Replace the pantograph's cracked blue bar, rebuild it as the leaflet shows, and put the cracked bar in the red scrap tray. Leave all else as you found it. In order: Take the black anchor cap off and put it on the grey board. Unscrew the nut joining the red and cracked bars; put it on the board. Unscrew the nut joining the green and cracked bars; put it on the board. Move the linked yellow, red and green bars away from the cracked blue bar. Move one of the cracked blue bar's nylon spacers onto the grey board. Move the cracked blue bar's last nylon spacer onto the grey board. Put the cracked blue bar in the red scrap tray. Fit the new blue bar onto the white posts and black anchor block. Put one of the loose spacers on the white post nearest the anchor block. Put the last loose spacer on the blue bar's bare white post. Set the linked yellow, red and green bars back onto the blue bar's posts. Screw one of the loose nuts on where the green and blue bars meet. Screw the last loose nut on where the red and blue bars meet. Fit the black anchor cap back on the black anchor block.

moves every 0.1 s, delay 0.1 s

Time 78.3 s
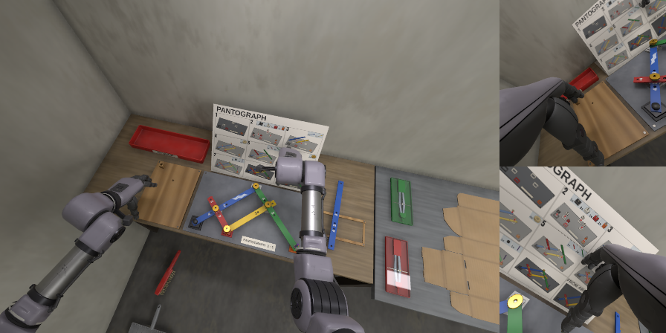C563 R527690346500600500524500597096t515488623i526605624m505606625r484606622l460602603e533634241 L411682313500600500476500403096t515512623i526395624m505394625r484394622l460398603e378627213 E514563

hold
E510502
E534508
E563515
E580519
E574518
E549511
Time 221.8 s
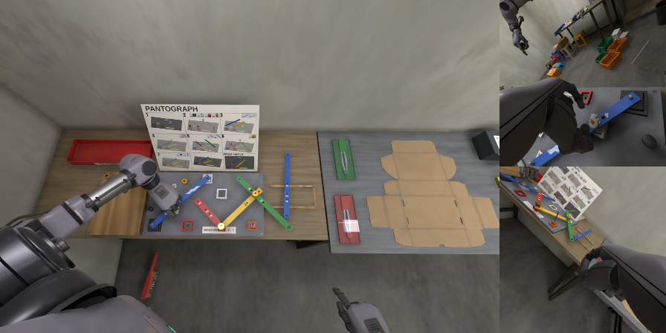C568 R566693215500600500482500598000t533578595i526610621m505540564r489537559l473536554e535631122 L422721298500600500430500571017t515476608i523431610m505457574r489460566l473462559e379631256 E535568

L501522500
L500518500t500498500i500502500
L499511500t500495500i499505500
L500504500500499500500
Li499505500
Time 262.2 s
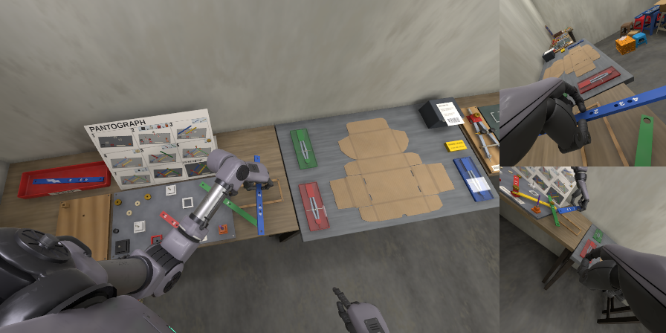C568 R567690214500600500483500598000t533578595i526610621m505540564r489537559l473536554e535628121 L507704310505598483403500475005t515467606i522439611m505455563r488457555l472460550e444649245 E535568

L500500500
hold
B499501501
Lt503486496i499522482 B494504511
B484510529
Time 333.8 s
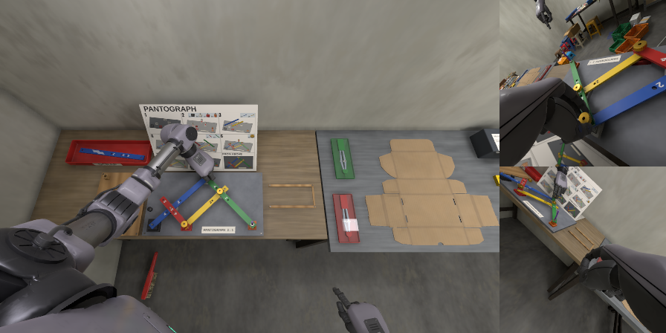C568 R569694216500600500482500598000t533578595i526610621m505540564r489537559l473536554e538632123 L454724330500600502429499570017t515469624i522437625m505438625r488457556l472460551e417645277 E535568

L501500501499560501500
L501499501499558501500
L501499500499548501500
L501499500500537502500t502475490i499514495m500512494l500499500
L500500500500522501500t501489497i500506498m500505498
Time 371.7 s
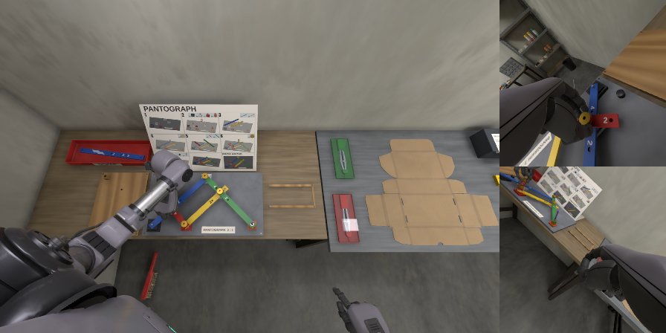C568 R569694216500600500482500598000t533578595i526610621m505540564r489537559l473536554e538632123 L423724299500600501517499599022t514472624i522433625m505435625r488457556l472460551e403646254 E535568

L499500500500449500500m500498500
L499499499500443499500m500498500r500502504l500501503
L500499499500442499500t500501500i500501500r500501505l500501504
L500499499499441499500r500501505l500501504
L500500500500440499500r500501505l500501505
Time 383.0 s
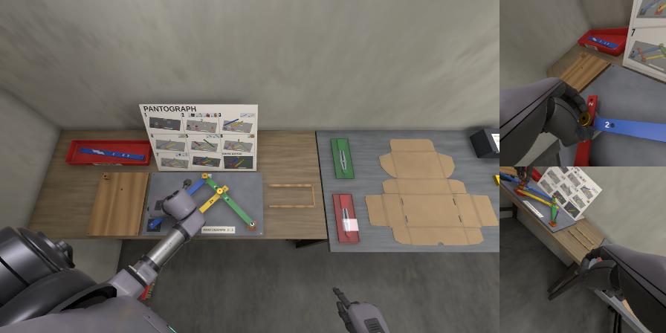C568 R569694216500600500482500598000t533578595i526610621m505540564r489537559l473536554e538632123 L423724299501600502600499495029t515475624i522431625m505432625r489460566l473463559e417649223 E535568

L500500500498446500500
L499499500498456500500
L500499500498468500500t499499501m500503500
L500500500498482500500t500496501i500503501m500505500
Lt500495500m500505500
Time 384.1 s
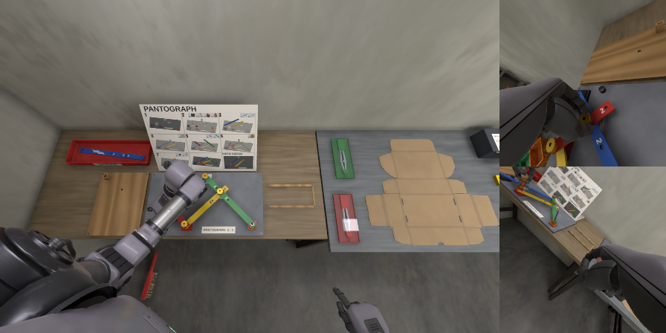C568 R569694216500600500482500598000t533578595i526610621m505540564r489537559l473536554e538632123 L423724299500600500573500568019t515470625i522436626m505437626r489460566l473463559e417652243 E535568

Lt502478492i499511496r500500497l500500497
Lt502477492i499513496m500512495r500500497
Ll500500498
Lr500500497l500500498
L500500500500503500500
L500500500500512500500i499512496m500512495r500499497l500499498
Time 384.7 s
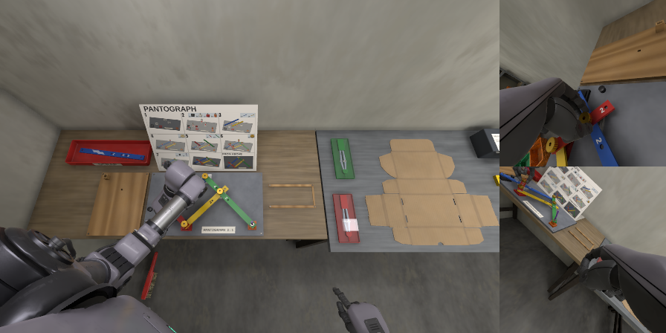C568 R569694216500600500482500598000t533578595i526610621m505540564r489537559l473536554e538632123 L423724299500600500574500568017t515469624i522436626m505438625r489460560l473463555e417652243 E535568

L500500500501525500500
L500500500501540499500r500499498l500499498
L500500499501551500500t502476491i499513496m500513495r500499499l500499498
L500500500501557500500t502474490m500514494r500499499
L500500500501557500500t503471489i499515495m500515494r500499499l500499499
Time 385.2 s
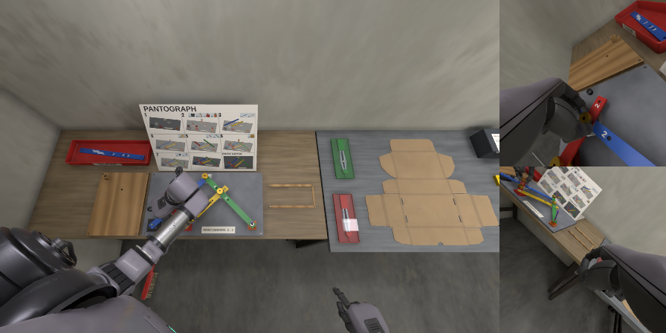C568 R569694216500600500482500598000t533578595i526610621m505540564r489537559l473536554e538632123 L423724298501600500599499511017t515469624i522436625m505438625r488458557l473461552e419650227 E535568

L500500500501557500500t503469486i499517494m500516492r500499499l500499499
L500500500501558500500i499516494
L499500500501559500500
L499500500501558500500t504469487m500516493
L499500500501558499500
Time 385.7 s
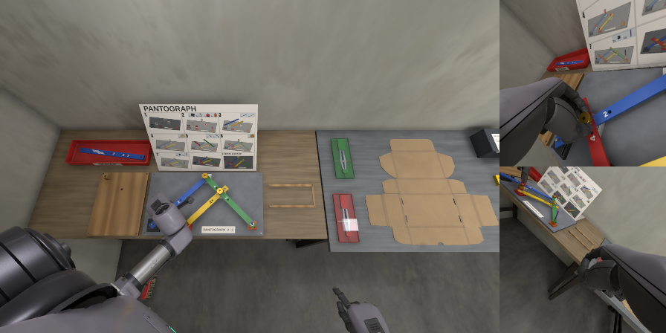C568 R569694216500600500482500598000t533578595i526610621m505540564r489537559l473536554e538632123 L423724298500600500569500428017t515469624i522437625m505438625r488457556l472460551e408643213 E535568

L499500500500558499500
L499500501500553499500
L500500501500548499500
L500500500500543499500
L499500500500538499500
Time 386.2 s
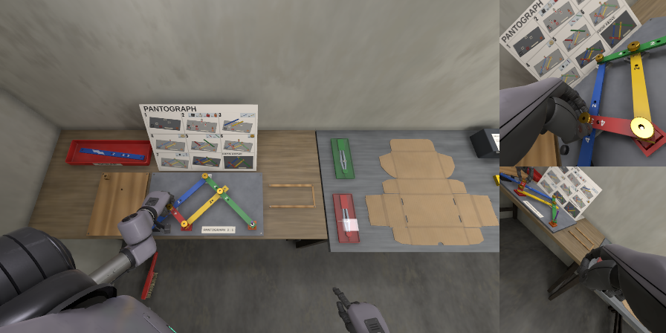C568 R569694216500600500482500598000t533578595i526610621m505540564r489537559l473536554e538632123 L423724298499600500480500402017t515469624i522437625m505438625r488457556l472460551e387631214 E535568

L499501501499536499500
L500501501499536499500
L500500500499537500500
L500500500500537500500
L500501500499538500500
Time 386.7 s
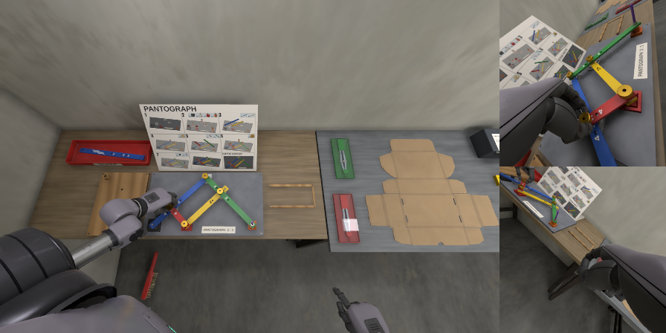C568 R569694216500600500482500598000t533578595i526610621m505540564r489537559l473536554e538632123 L423724298500600501425500434017t515469624i522437625m505439625r488457556l472460551e374624228 E535568

L500500500499544500500
L501500500499549500500
L501500500499553499500
L501500500498557499500
L500500500498558500500
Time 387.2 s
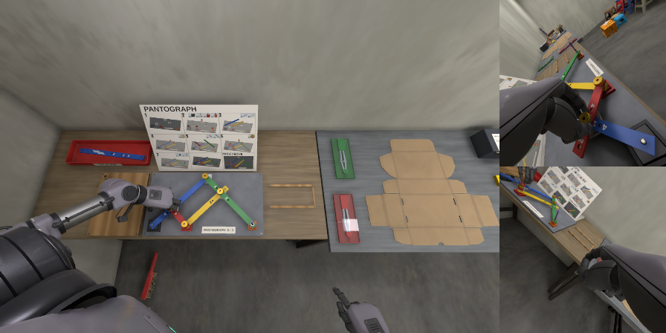C568 R569694216500600500482500598000t533578595i526610621m505540564r489537559l473536554e538632123 L423724298500600502401500516017t515469624i522437625m505438625r488457556l472460551e372623252 E535568

L500500500499559500500
L500500500499560501500
L501500501499559501500
L501500501499557501500
L501500501500557502500
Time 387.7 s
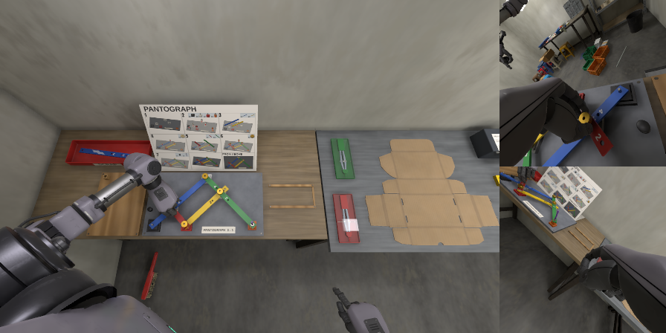C568 R569694216500600500482500598000t533578595i526610621m505540564r489537559l473536554e538632123 L423724298501600501454500589017t515469624i522437625m505438625r488457556l472460551e388637257 E535568

L501499500500549502500
L501499500500539502500t503471489i499514496m500514494
L500499500500523502500t501486496i499506498m500506497
Lt500501500i500500499m500501500
L500500500i500500499m500499500
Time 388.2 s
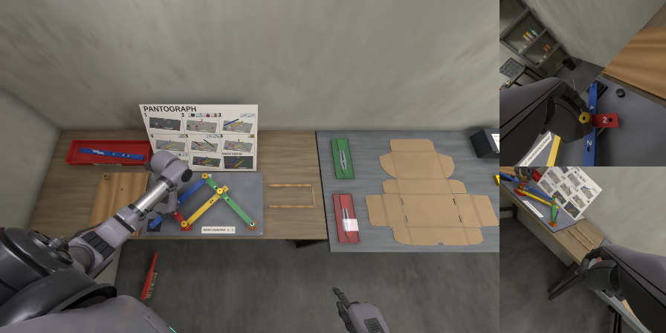C568 R569694216500600500482500598000t533578595i526610621m505540564r489537559l473536554e538632123 L423724298501600500528499596018t515469624i522436625m505438626r488457556l472460551e406648252 E535568

L499500501500499501500i500499500
L500500501500491501500t500500499m500499499
L500500500500480500500t500501499i500499500m500498499
L499500500500466500500t499505500i500496500m500495500r500501502l500501501
L499500500500453500500i500495500r500501505l500501504
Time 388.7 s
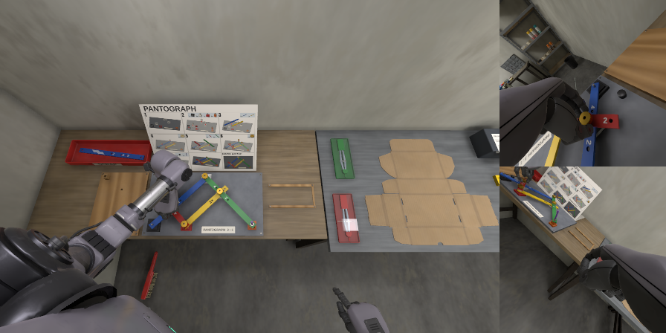C568 R569694216500600500482500598000t533578595i526610621m505540564r489537559l473536554e538632123 L423724299500600501517499599022t516472624i522434625m505436625r488457556l472460551e404647253 E535568

L499499500499444499500t500502500i500497500m500497500r500503506l500501504
L499499499499442499500i500500501r500502506l500501505
L500499499500442499500t500499500i500502500r500501505l500501504
L500500499500441499500l500501504
L500500499500440499500r500500502
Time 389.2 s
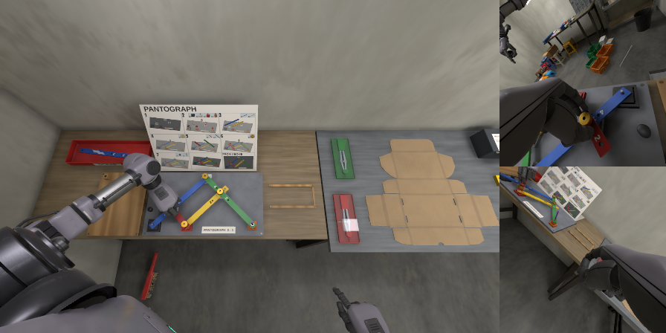C568 R569694216500600500482500598000t533578595i526610621m505540564r489537559l473536554e538632123 L423724298499600500424499565029t515475624i522431626m505431625r489460564l473462558e378629255 E535568

L500500499500442499500
L500500499500443499500r500500501
L499501499501445500500
L500501499501451500500
L501500499501455499500
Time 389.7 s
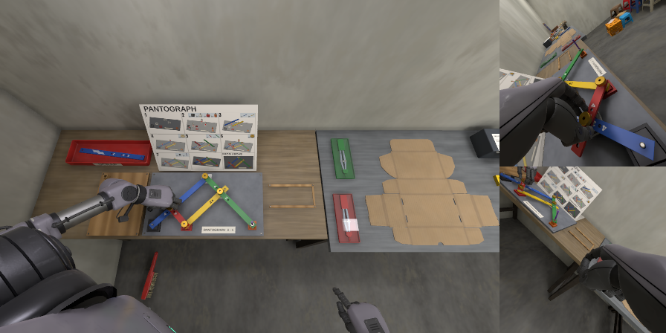C568 R569694216500600500482500598000t533578595i526610621m505540564r489537559l473536554e538632123 L422724298499600499402499482028t515475624i522432625m505431625r489460566l473462559e369620246 E535568

L501499500502461499500
L500500500502462500500
L501500500501463501500
L501500499501464501500
L502500500501463500500
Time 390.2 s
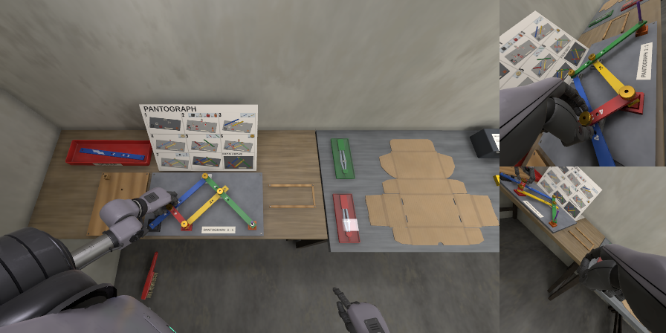C568 R569694216500600500482500598000t533578595i526610621m505540564r489537559l473536554e538632123 L422724298500600499438500422028t515475624i522432625m505431625r489460566l473462559e377626224 E535568

L501501500501461500500
L501500500501458500500
L501500501501453501500
L501500501501448501500
L501500501501444500500
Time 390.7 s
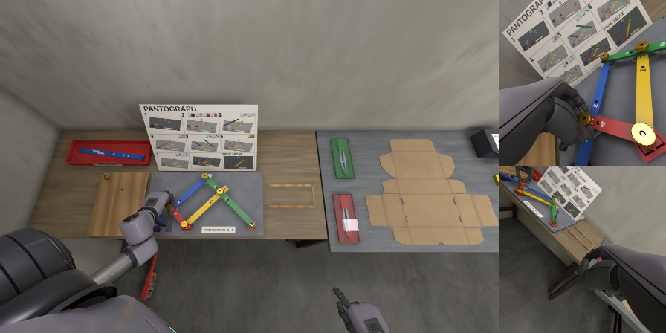C568 R569694216500600500482500598000t533578595i526610621m505540564r489537559l473536554e538632123 L423724298500600500505499400028t515475624i522432625m505431625r489460566l473462559e391634212 E535568

L501499500500442500500
L501500500500441500500
L501500500499442500500
L501500500499442500500
L501500500499442500500
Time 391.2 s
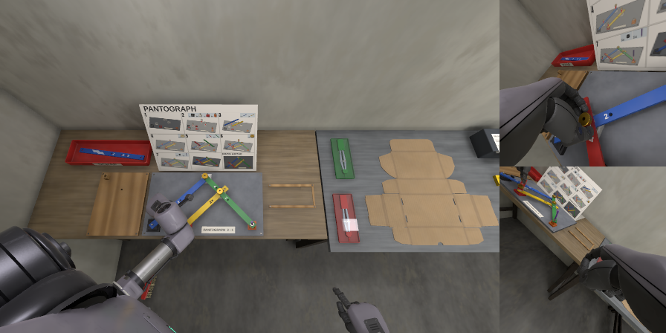C568 R569694216500600500482500598000t533578595i526610621m505540564r489537559l473536554e538632123 L423724298501600501588500452029t515475624i522432625m505431625r489460566l473462559e413646216 E535568

L500500501498443501500
L500500501498442500500
L500499501498448500500
L500499500498459500500
L500500500498472500500t500497500i500503500m500503500
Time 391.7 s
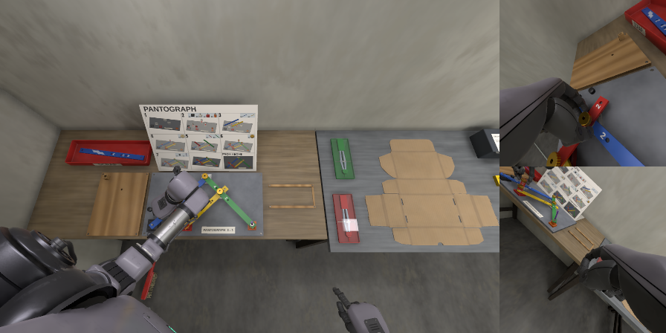C568 R569694216500600500482500598000t533578595i526610621m505540564r489537559l473536554e538632123 L423724299500600502588499547029t515475624i522432625m505431625r489460566l473462559e419652237 E535568

Lt500495500i500504500m500505500
L500500500499496499500i500505500
Lt500496500i500505500m500505500
Lt500501500i500501500m500501500
Lt501490497i500505498m500504498r500500499l500500499
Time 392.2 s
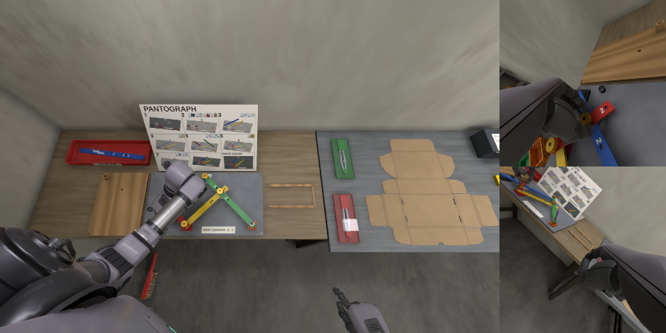C568 R569694216500600500482500598000t533578595i526610621m505540564r489537559l473536554e538632123 L423724299500600500573500568021t515471625i522435626m505436625r489460566l473462559e417651243 E535568

Lt502478492i499510496m500509495r500500497l500500497
Lt503469488i499515495m500514494
Lt503471488i499515495r500500497l500500498
Li499516495r500500497l500500498
Ll500500498
